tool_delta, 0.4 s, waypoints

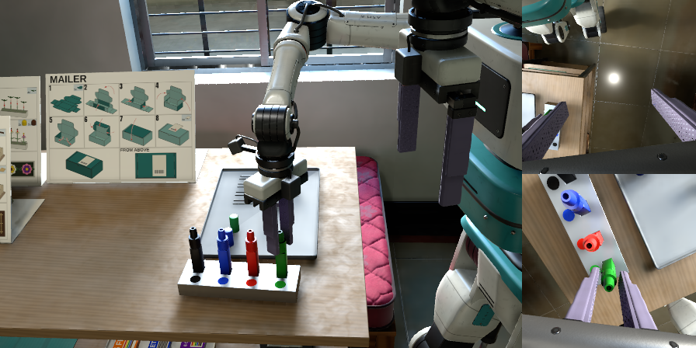R -10 699 924, 0 100 1, 66 0 75, 30. L 188 391 661, 0 100 0, 16 0 -99, 128. Base. Camera 1591, -3 51 86, 100 7 0

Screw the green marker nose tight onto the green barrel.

R500500500500500400500 L500500500
